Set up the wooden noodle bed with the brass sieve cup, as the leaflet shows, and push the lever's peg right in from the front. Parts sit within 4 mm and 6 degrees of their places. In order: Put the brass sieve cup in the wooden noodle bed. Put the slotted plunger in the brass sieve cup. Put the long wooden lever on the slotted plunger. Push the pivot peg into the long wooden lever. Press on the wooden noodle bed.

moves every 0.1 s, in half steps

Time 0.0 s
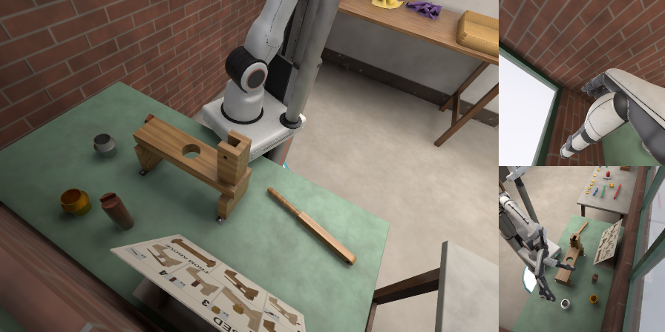C553 R389548382435527429430515570136t521485675i530648677m506649678r482650673l460647646e542540460

hold
B498503502
B494510507
B489519514
R504498499 B483528520
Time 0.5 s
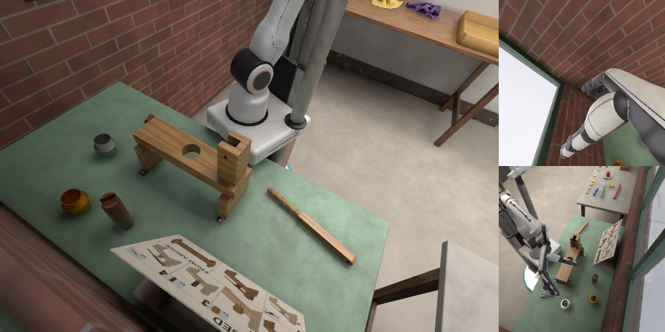C553 R397548376437527427428515567136t521485675i530648677m506649678r482650673l460647646e546540458

B478536526
B473544531
B470549535
B467552538
B465554540
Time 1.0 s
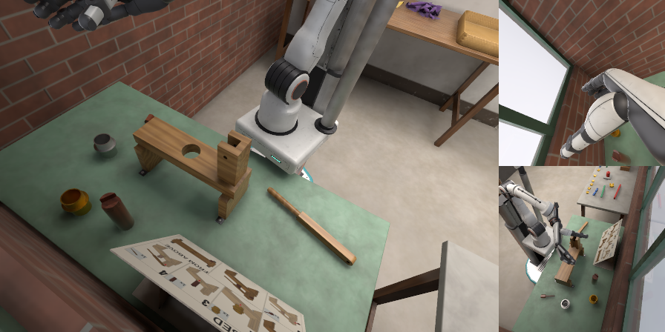C553 R437548352447527420420515558136t521485675i530648677m506649678r482650673l460647646e573540453

B465555541
B466555541
B468551537
B471547534
B474542531
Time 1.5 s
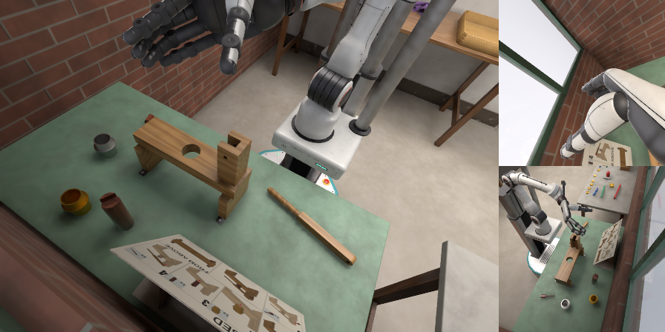C553 R484548332459527413412515546136t521484675i530648677m506649678r482650673l460647646e604540452

B479535525
B484527519
B490517513
B495507506
hold
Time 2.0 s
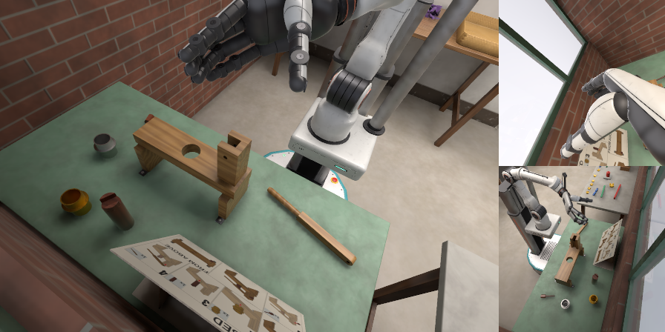C553 R502548327463527411410515541136t521484675i530649677m506649678r482650673l460647646e618539453

hold
hold
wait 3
Rr500499500
Ri501500500m501500500r500478502l501493503
Ri503500500m502500500r501439488l503462509
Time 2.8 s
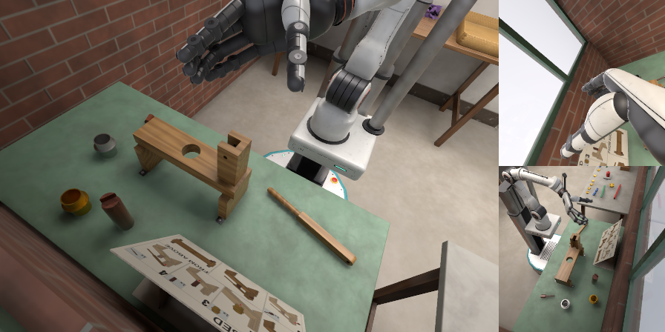C553 R502548327464527411410515541136t521485675i530648677m506649678r482643674l461645647e618540453

Ri503500500m503500500r503414448l509419487
Rr503437426l509419447
Rr502475440l505455435
Rr501498474l501493456
Ri501500500l500504487
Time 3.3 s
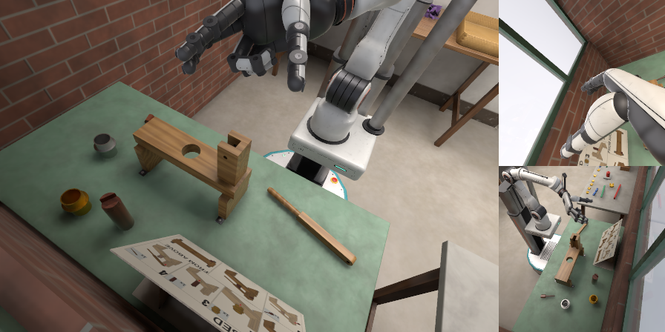C553 R502548327464527411410515541136t521484675i533648677m509649678r485556596l469554590e618540453

R498500501t500501500i501496501m500498500r500501498l501502495
R485514499506504498500t500507501i500490501m500493500
R465530495513506495500t500512501i500486501m500488500
R440550493523510492500t500515501i500489500m500488500
R424566495530514490500t500513500i500489500m500488500
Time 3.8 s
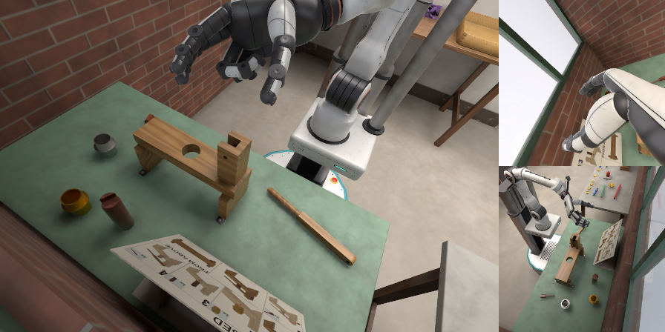C553 R496553326462534414412514545121t522494676i534635678m509639678r486557594l470556585e614536446

R415576493533516486500t500512500i500490500m500488500
R412578497533518486500t500506500i500496500m500489500
R410578497533516486500t500505500i500497500m500495500
R410578497531516487500i500499500m501500500r500500499
R407580500530516488500t500509500i500496500m500498500r500500497l500500497
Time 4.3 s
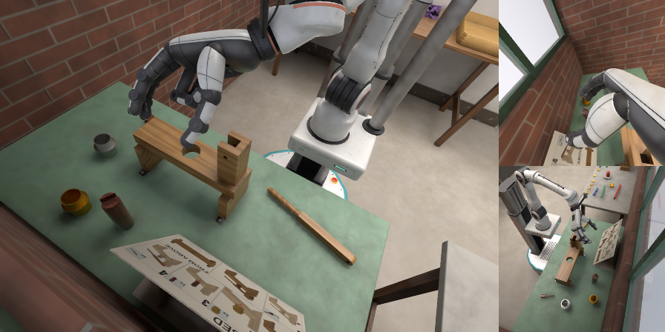C553 R470578326458567438422508562094t522509677i534624678m509625678r486557594l470556585e595531423

R409578500527514486500t500501500i500501500m500499500r501500500l500499500
R408578502523512488500i500500499r500500501
R406580503521512488500
R406580505518512490500i500499500
R408578504516512492500
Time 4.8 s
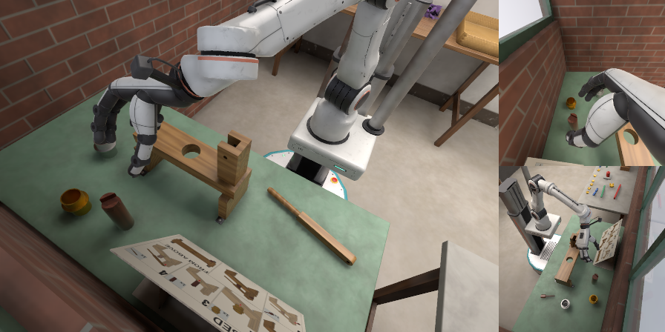C553 R444602327463584459430503571092t522510677i534623678m509624678r486557594l469555585e571537401

R409580506514510493500
R407582507513508494500
R410582508509508495500
R410582510507506495500
R413584511506506498500
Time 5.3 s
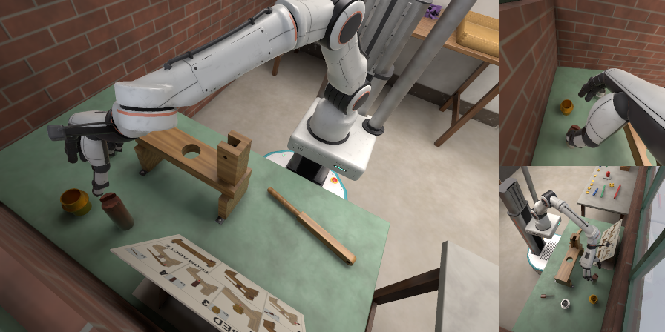C553 R419625329468591472435501576092t522510677i534623678m509624678r486557594l469555585e547555386

R415584512504506499500
R417584512
R419584511501502502500
R434574510
R449558507
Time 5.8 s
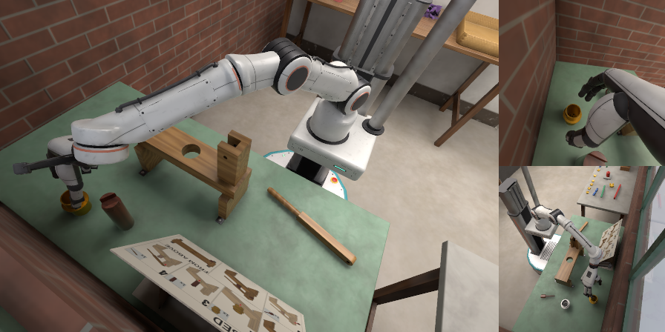C553 R397649332471593476438500578092t522510677i534623678m509624678r486557594l469555585e528581380

R463542504498500505500
R477530502
R489514499
hold
R502496499499500503500
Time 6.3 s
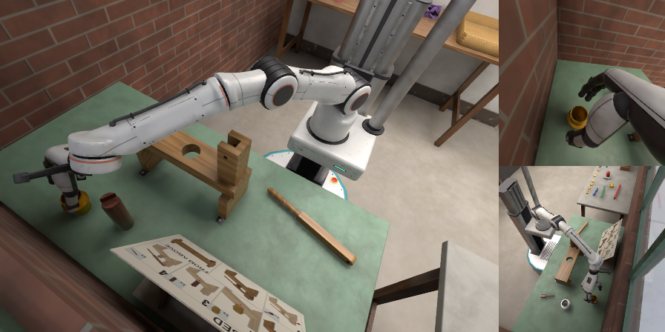C553 R391657333469592475437500578092t522510677i534623678m509624678r486557594l469555585e524590379

hold
hold
hold
hold
R504494501
hold
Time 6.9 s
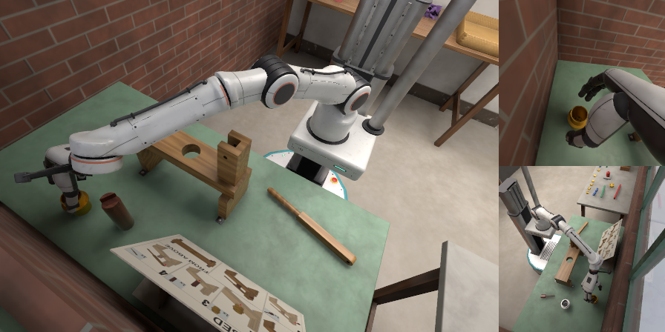C553 R391657333468591475437500578092t522510677i534623678m509624678r486557594l469555585e524589379

R504494501
hold
hold
hold
R495504510500488500500t500504500i500496500m500496500
R489514518500478500500t500505500i500491500m500490500
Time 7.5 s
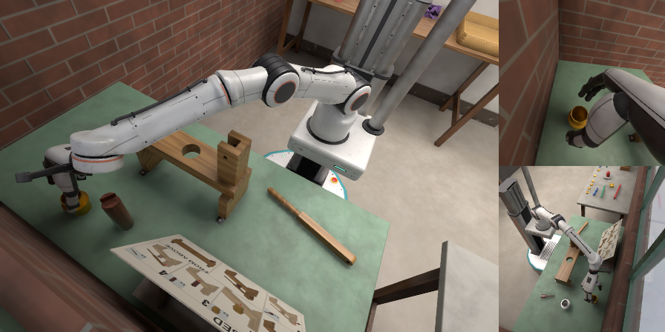C553 R391657333469592474435500576090t522511677i534622678m509623678r486557594l469555585e524587380

R486524526498472501500t500505500i500495500m500495500
R485532524498470501500t500505500i500495500m500495500
R491540518498480501500t500504500i500497500m500497500
R499544509498492501500t500504500
R501538504t500506500i500497500m500497500r500500499l501501499
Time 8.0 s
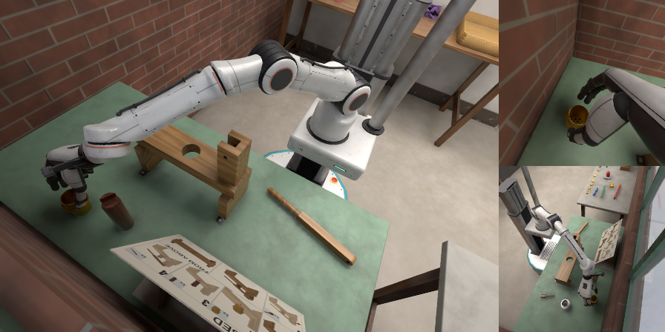C553 R388666337476592468421500561075t522518677i533614678m509614678r486557594l469555585e523584386

R501526504t500501500i500499500m500499500r500501500l501500500
R503512501t500504500i500497500m500497500r500500499l501500499
Rt499499500i500501500m500501500r500500501l500500501
Ri500501500m500501500l500501500
Rl500500501
Rt500503500i500497500m500497500l501500500
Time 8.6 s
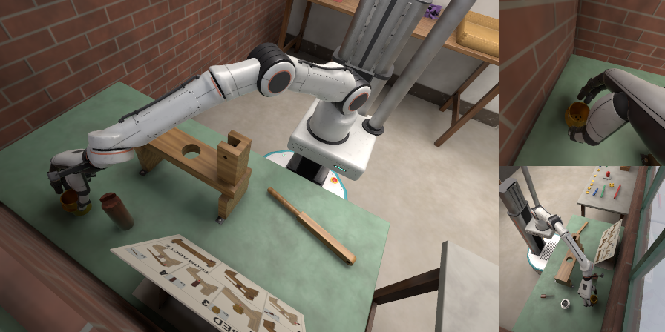C553 R388671338475591468421500561070t521521677i533612678m509613678r486557594l470556585e522585386

R503498501t500505500i500495500m500495500
R503500501t500505500i500495500m500495500r500500499
Rt500504500i500495500m500495500
Rt500504500i500495500m500495500
Ri500495500m500495500
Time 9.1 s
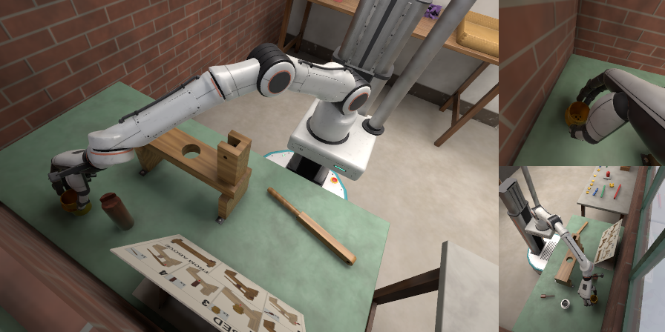C553 R388672338475591468421500561056t521527677i533605678m509605678r486557594l470556585e522585386

Rt500504500i500495500m500495500
Rt500499500i500495500m500499500
Ri500495500
Rt500507499i500497499m500496499l500500499
Rt501520496i499493498m500491497r500500496l500500497
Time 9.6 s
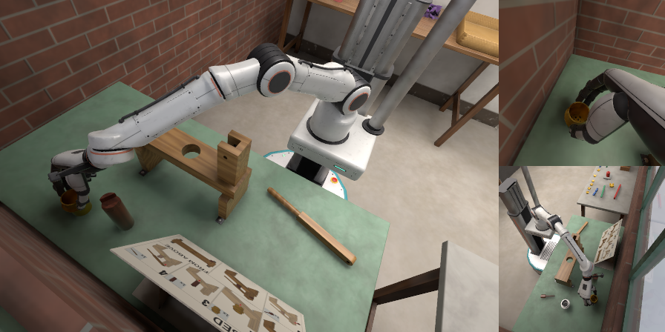C553 R388671338475591468421500561052t521527677i534599678m509602678r486557594l470556585e522585386

Rt502530493i499488497m500487496l501500496
Rt503531493i498487497m499485495r500500496l501501496
Ri498486497m499483495r500500496l501501496
Rr500500496l501501496
R503494501r500501496l500501497
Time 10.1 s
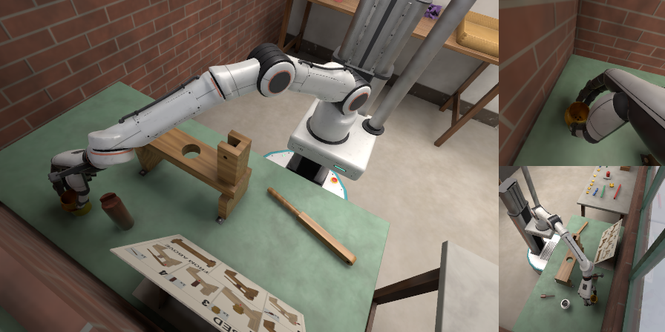C553 R388671338475591468421500561050t521530676i533600678m508603678r486557587l470557578e522585386

R503474503r500501496l500501497
R506450511
R516424528i499484496m500487496r499501496l500501497
R534412543502500499500
R556404544
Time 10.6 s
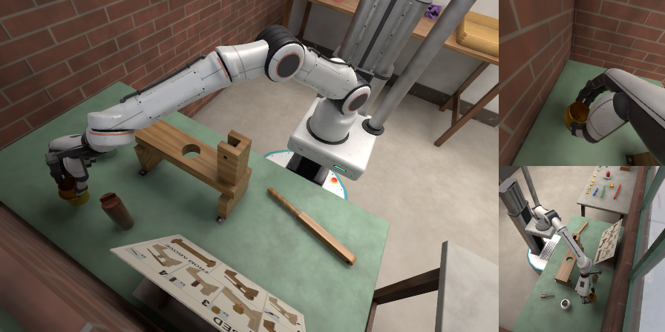C553 R391658343475591468421500562048t521531676i534600678m509600677r486558581l469559574e527574390

R576402537502500499500m500488496r500502498l500501498
R591408530
R597414524504500499500
R603426522
R610434523
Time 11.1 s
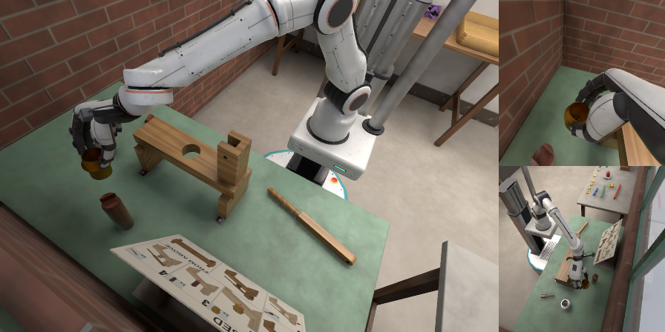C553 R415634351473591470421498562048t521531676i534600678m509600677r486560579l469560572e549548399

R614442528
R614450530
R616462534
R617474540501500496500
R619486545
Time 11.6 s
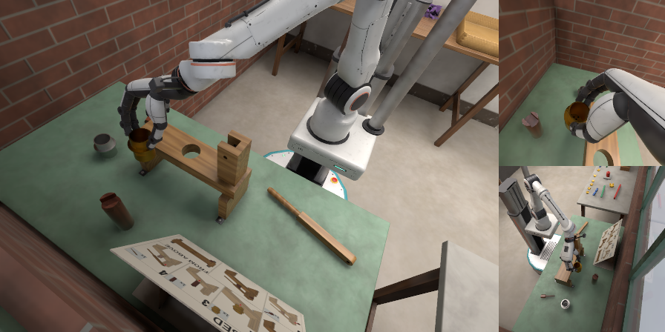C553 R446623360473591470422498562048t521531676i534600678m509600677r486560579l469560572e577534412

R613498546
R593508542501498496500
R569514535
R549516525499500496500
R531514517499500496500
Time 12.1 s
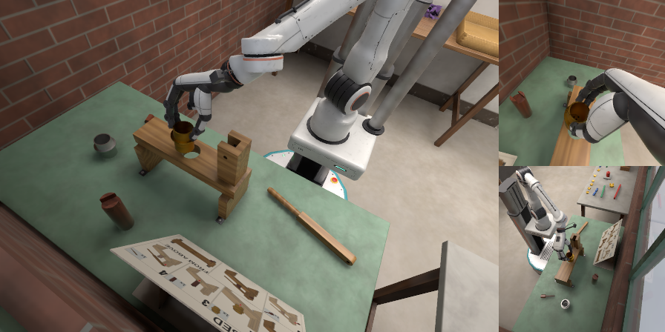C553 R469625371474591469421499562048t521531676i534600678m509600677r486560579l469560572e597531424

R515508507
R505502502
hold
hold
hold
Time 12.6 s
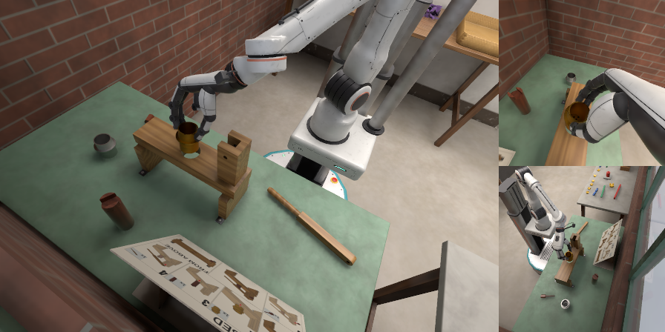C553 R471626372475592469421500562048t521531676i534600678m509600677r486560579l469560572e598531424

hold
R499500503
hold
hold
Rt504530492r499502500
hold
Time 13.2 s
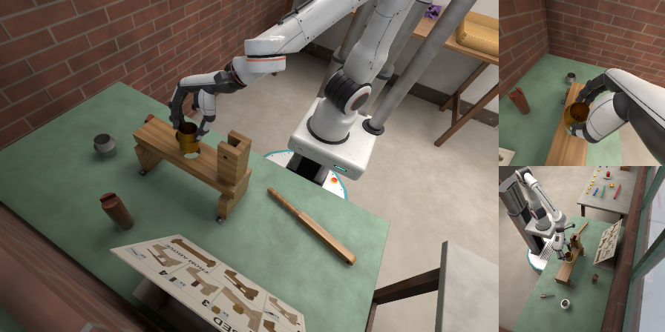C553 R471627372475592469421500562048t521531676i534600678m509600677r486560579l469560572e598531424

R500498500
R501504497506500498500
R502508495509500497500
R502510493509500495500
R502506495507500495500
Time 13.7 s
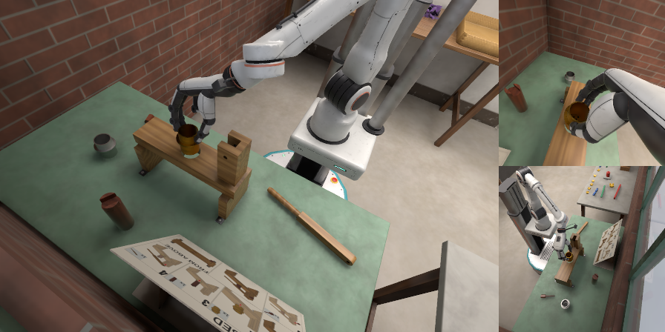C553 R471628371478594474421498562048t522531676i534600678m509600677r485561580l469560572e595531422

R501504497
hold
hold
hold
R503498501
R503500501503500501500
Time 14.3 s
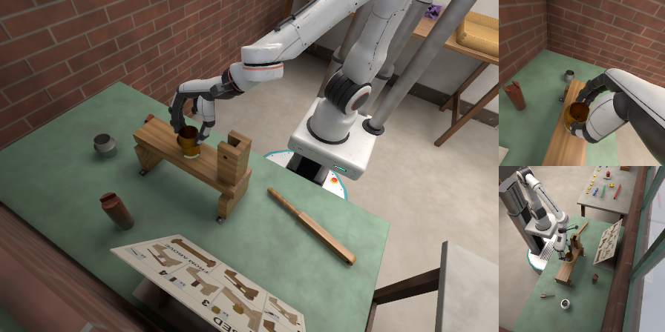C553 R471629371478595475421498562048t522531676i534600678m509600677r485561580l469560572e594531422

R503504501
R501508502
R501508502
R501508502
R502508499
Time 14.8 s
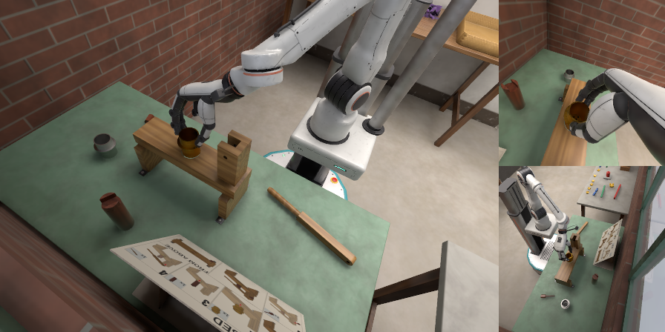C553 R471632371478595476421497562048t522531676i534600678m509600677r485561580l469560572e593531421

R502510499
R500510500
R501508502
R501506502
R501506502
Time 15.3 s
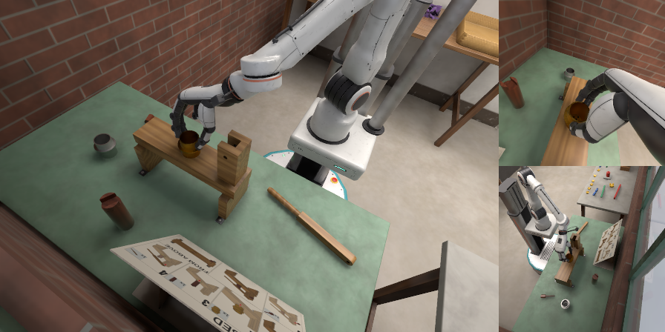C553 R471635371478595476421497562048t522531676i534600678m509600677r485561580l469560572e592531420

R502508499
R502508499
R500508500t502529493i497484496
R501510502
R503510501
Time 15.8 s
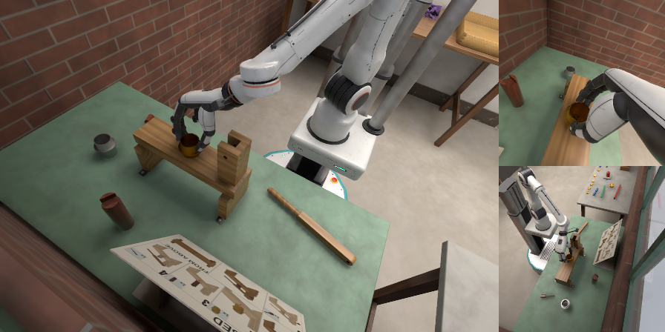C553 R471638371478595476421497562048t522531676i533600678m509599677r485561580l469560572e591531420

R503508501
R501508502
R501508502
R500508500
R502508499
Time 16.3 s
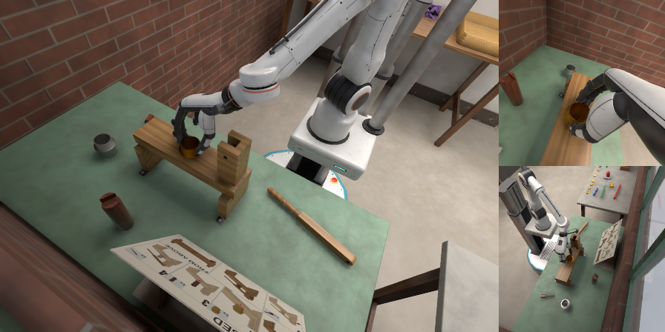C553 R471641371478595476421497562048t522531676i533600678m509599677r485561580l469560572e589531419

R502508499
R501508502
R501506502
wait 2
Rt500515497i499492498m500494498
Rt500499500i500499500m500499500
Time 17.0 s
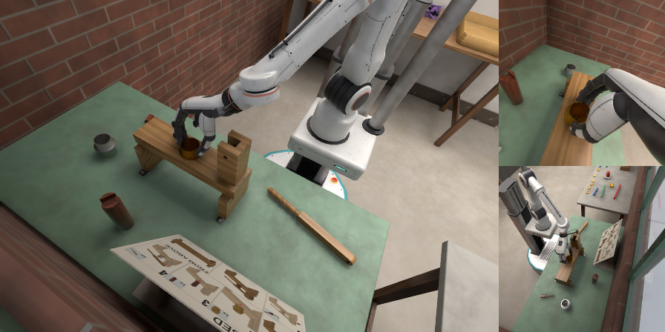C553 R471643371478595476421497562048t522531676i533600678m509599677r485561580l469560572e588531418

R502498499i500501500m500501500
Rt500499500i500502500m500502500
R500498500t500499500i500502500m500502500
Rt500498500i500502500m500503500
Rt500495500i500506500m500506500r500497504l501498505
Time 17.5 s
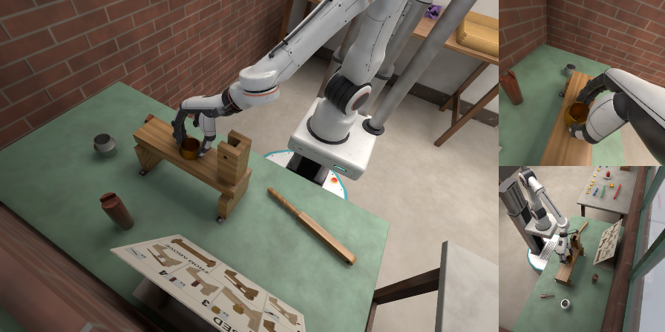C553 R471642371478595476421497562054t522527677i533603678m509602677r485561580l469560572e589531418

Rt500496500i500505500r500498504
Rt500499500r500497509l501497508
R501494502t500499500i500502500m500503501r500499506l500499505
R503476501t500494500i500507500m500508501r500500505l500500504
R499458498t500490500i500511500m500511500r500500503l501500502
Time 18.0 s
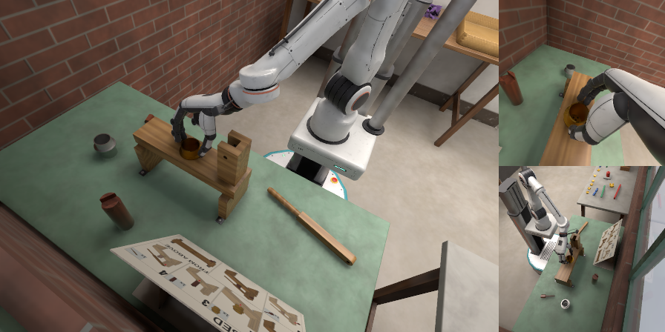C553 R471640371478595476421497562067t522522677i533610678m509611678r485558589l469556581e590531419

R485450486500496500500r500500503l501500502
R469456473502492499500r500500503l501500502
R445472451502486499500t500498500r500499502l501500502
R428492434500482500500
R417504425497480499500r500499501l500499501
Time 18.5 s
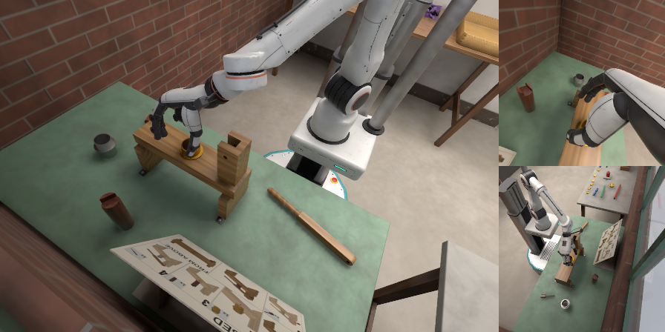C553 R460632361481595475416497554084t522514677i533619678m509619678r486557593l470556584e583532414

R414508422497480499500l500499501
R412512423496480501500
R412514423494480502500
R418516427492482503500
R421516432491482505500
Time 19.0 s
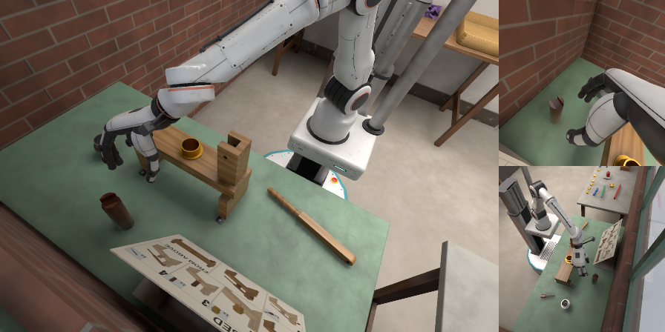C553 R439635341488595471408500538084t522513677i533619678m509619678r486557594l470555585e560541401

R434516443491486505500
R449512456491490505500
R464510470493492505500
R479510482495496504500
R489506493
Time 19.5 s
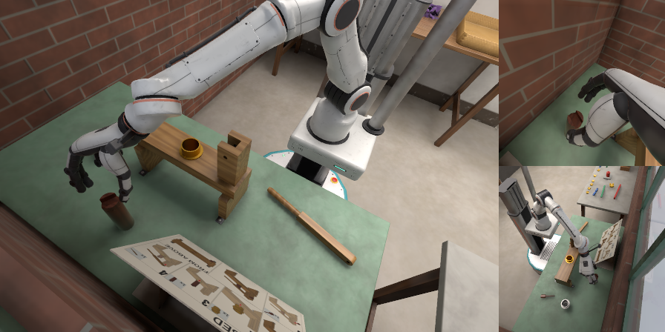C553 R424640327491593465404501527084t522513677i533619678m509619678r486557594l470555585e548550395

hold
hold
R503498501
R502502499t500503500i500498500m500497500
R504516499498498501500t500509500i500492500m500492500
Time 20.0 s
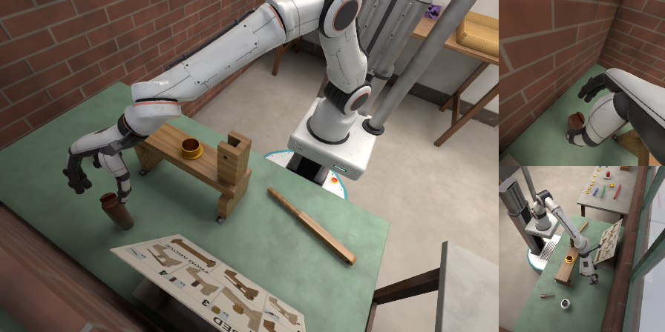C553 R424641326490593464404500527083t522514677i533619678m509619678r486557594l470555585e548550395

R506536500498496501500t500512500i500488500m500488500
R505558502t499500500i501500500m500499500
R503570501t500507499i500497499m500497499r500500498l501500499
R503570501t499500500i500497500m500498500r500501500l501500500
R503560501t500504500m500496500r500500501
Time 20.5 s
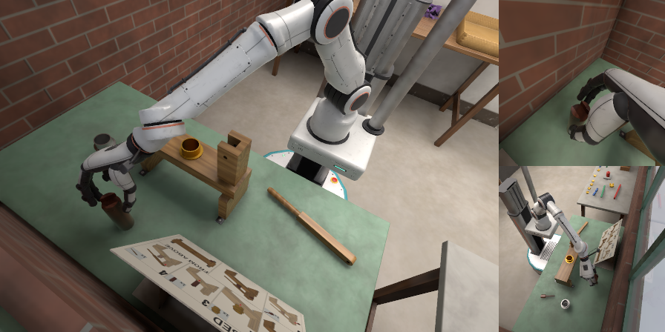C553 R424657326491592463403500525063t521525676i534609678m509609677r486557593l470555584e544554393

R503540501t500499500i500500501m500501500r500500501
R503522501t501513498i500495499m500495499r500500498l500501498
R503508501t500501500i500498499m500498500r500500499l500501500
Rt500504500i500496499
Rt500496501i500501501r500500501l500499501
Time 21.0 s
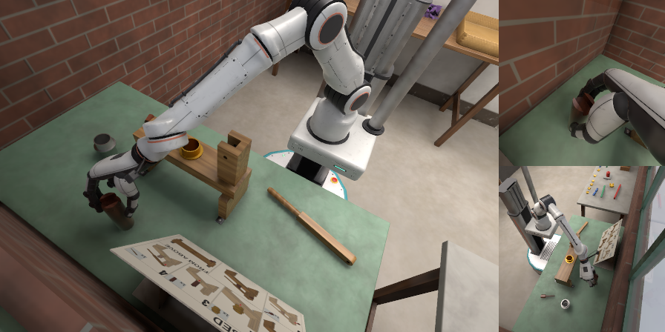C553 R424663326490592463403500525054t522530676i534605677m509606677r486557593l470556584e542556391

hold
hold
Rt500499500
hold
R503496501
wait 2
R501498502
hold
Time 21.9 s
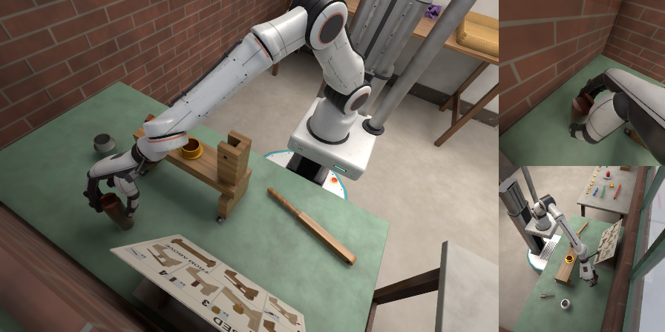C553 R424663326490592463403500526057t522527676i534606678m509606677r486557593l469555585e542556391

Rt500505500i500494499m500496500
R503500501
Ri500494500m500496500
Rt500504500i500496500m500496500
Ri500496500m500496500
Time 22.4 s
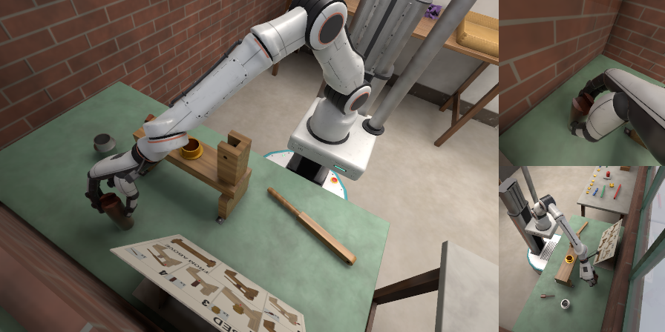C553 R424663326490592463403500526045t522533677i534598678m509600677r486557593l469555585e542556391

Rt500499500i500495500m500496500
Ri500501500m500496500
Ri500501500m500496500
Rt500501500i500499500m500501500
Rt501512498i499493499m500496499r500500498l501501498
Rt502524495i499488497m499491497r500500496l501501496
